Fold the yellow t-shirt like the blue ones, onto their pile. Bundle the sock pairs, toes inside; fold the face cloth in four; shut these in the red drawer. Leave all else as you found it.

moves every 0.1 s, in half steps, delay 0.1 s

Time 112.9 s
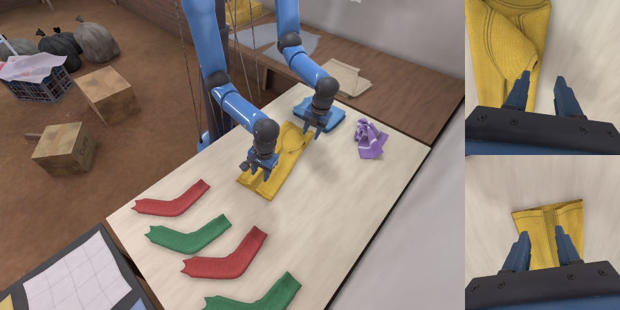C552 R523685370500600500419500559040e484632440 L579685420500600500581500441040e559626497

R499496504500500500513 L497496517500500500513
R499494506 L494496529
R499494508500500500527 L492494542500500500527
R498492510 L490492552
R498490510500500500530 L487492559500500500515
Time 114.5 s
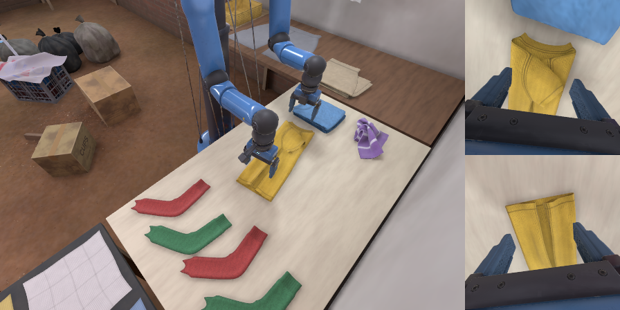C552 R522681375500600500419500559094e483634444 L574681447500600500581500441094e553636523

R500514502e500516500 L500516500e500516500
R500530500e500534500 L500530500e500534500
R500542500e500542500 L500542500e500542500
R500550498e498542500 L500550500e500542502
R500550500e498542500 L500550500e500542502
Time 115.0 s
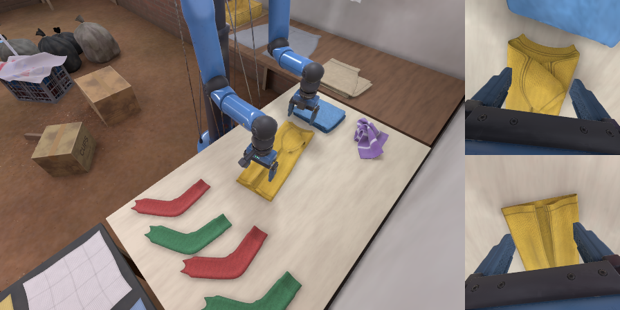C552 R522689375500600500419500559094e483640444 L574689447500600500581500441094e553642523

R498542500e500542500 L498542500e500542500
R498540500e500540500 L498538500e500540500
R500538502e500540500 L500538500e500540500
R500536502e500540500 L500536500e500540500
R500528500e500540498 L500528500e500540500
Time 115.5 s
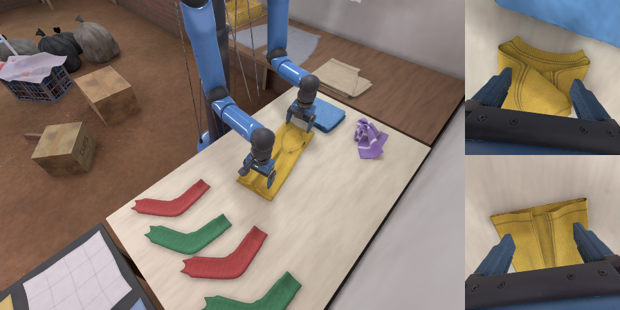C552 R522701375500600500419500559094e482651444 L574701447500600500581500441094e553653523

R500514500e500524498 L500514500e500526500
hold
hold
hold
hold
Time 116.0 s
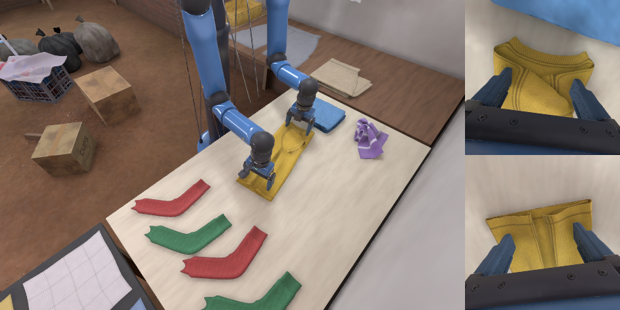C552 R522704375500600500419500559094e483657444 L574704447500600500581500441094e553659523

R500502500 L500502500
R500504500 L500504500
R500508500 L500508500
R498512500 L500512502
R498514500 L500514502
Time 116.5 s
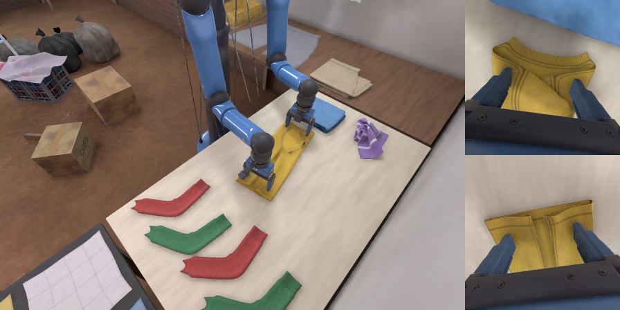C552 R522705375500600500419500559094e483657444 L574705447500600500581500441094e553659523

R500514500 L500514500
R500510500500498500500 L500510500500500502500
R500506500 L500506500
hold
hold
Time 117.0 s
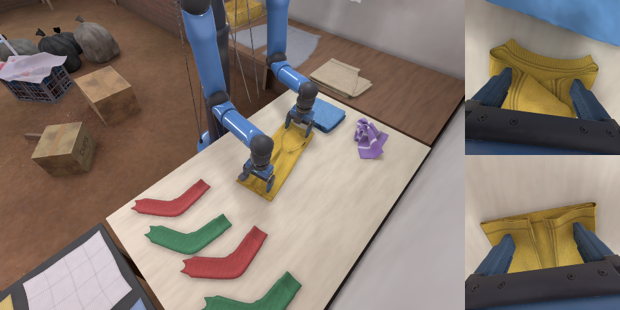C552 R522708375500600500419500558094e482657444 L574708447500600500581500441094e553659523

hold
R496502503500502500500 L502502498500504500500
R491502505500506500500 L505502495500508500500
R484504513500512500500 L513504490500512500500
R479504519500516500500 L520504487500516500500
R475504524500520500500 L524502482500520500500
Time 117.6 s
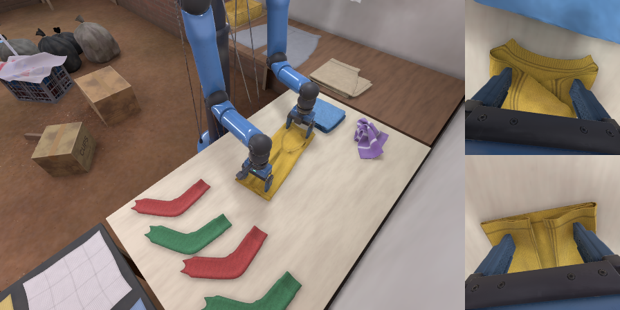C552 R519708377500600500423500564094e480658447 L576708445500600500577500436094e554658521

R472504529502524500500 L525504478500524500500
R472504531502526500500 L527504476500524500500
R473504533500526500500 L525502476500524500500
R475504536500524502500 L524504474500524500500
R478504538500524502500 L522504474500524500500
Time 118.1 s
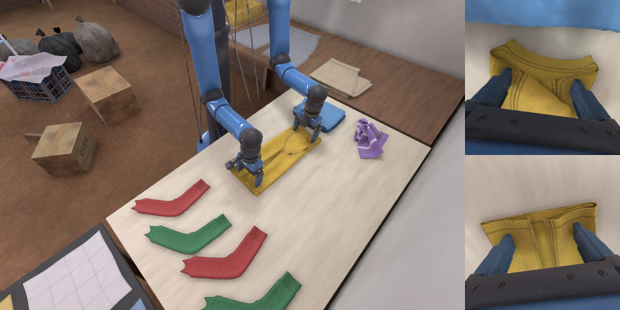C552 R512708385500600500439501579094e475660456 L583708439499600500561500421094e557656513

R479504538500524500500 L522504474500526500500
R480504540502524500500 L522504472500526500500
R482504541502524500500 L520504471500524500500
R486504541500524500500 L518504471500524500500
R488504540500526500500 L516504471500524498500
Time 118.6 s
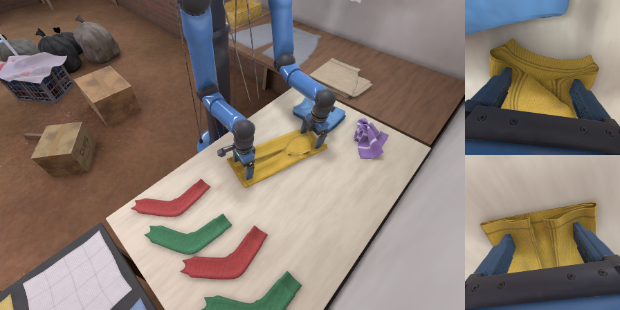C552 R507708396500600500459500591094e470661467 L588708432499600500541500409094e561652505

R488504542502524500500 L516504473500524498500
R493504544502524500500 L514504472500524500500
R495504543500524500500 L514504472500524500500
R495504543500522502500 L512504472500524500500
R497504545500522502500 L510504472500524500500
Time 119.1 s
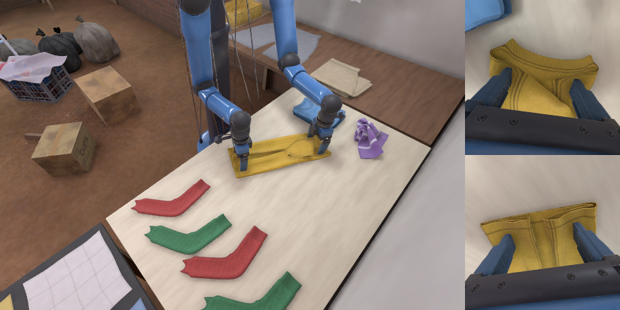C552 R505708406501600500479501598094e465660474 L592708425500600500521500402094e564649499

R501504544500524500500 L508504474500522500500
R503504544502522500500 L508504474500522500500
R503504544502522500500 L506504473500522500500
R504504542500522500500 L504504473500522500500
R507504543500522500500 L504504475500522500500
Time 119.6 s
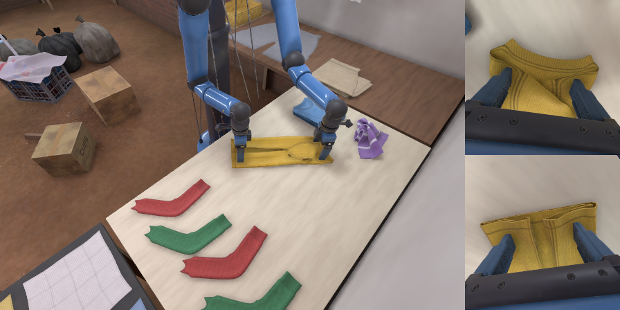C552 R505708418500600500500500600094e459659482 L594708418500600500500500400094e566644492

R509504543502522500500 L502504475500522500500
R511504543502520500500 L500504476500522500500
R513504543500520500500 L501504478500522500500
R512504541500520500500 L501504478498520500500
R514504540502520500500 L499504478500520500500
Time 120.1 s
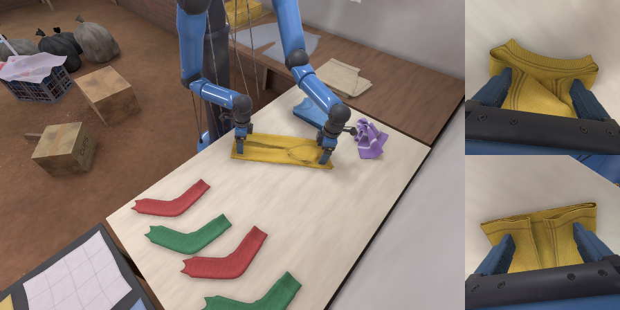C552 R508708429500600499520501598094e451657485 L595708411500600500479500402094e568638485

R516504540502522500500 L497504478500522500500
R516504540500522500500 L497504478500522500500
R518504540500520500500 L497504480500520500500
R518504540502518500500 L495504483498520500500
R520504537502518500500 L493504483500520500500
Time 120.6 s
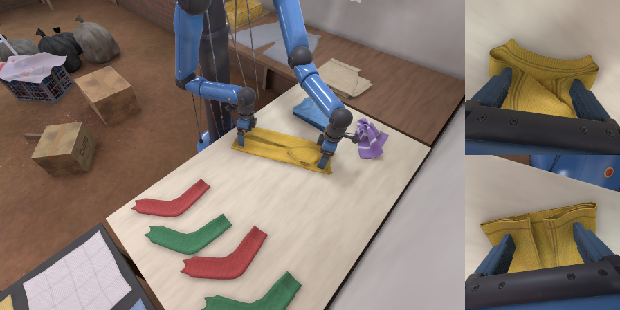C552 R512708440500600499539501592094e445656482 L594708405500600500461500408094e569633479

R522504537500520500500 L493502483500520500500
R524504537500520500500 L493504483500520500500
R524504537502518500500 L493504483500518500500
R526504536502518500500 L492502487500518500500
R526504535500520500500 L490504487498520500500
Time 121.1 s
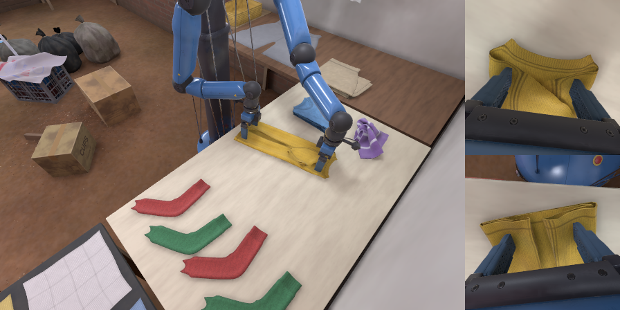C552 R519708451500600500556500583094e444657475 L593708400500600500443500418094e569626473

R526504535500520500500 L490504487498520500500
R527504532502518500500 L490502489500518500500
R527504528502516500500 L491504491500516500500
R522502525502514500500 L491504491500514500500
R517502518500510500500 L493502493500512500500
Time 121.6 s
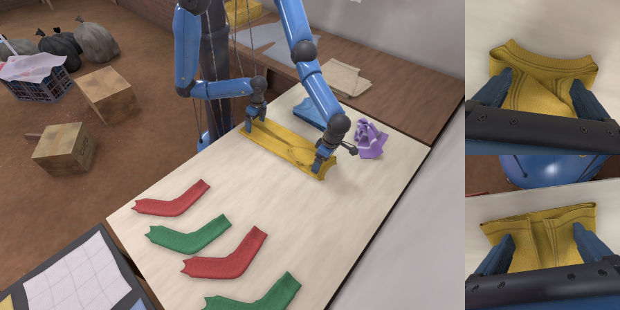C552 R526708459500600500570500572094e448658470 L590708398500600500431500428094e569622469

R510504511500506500500
R505504505
L498504500500502500500
hold
hold
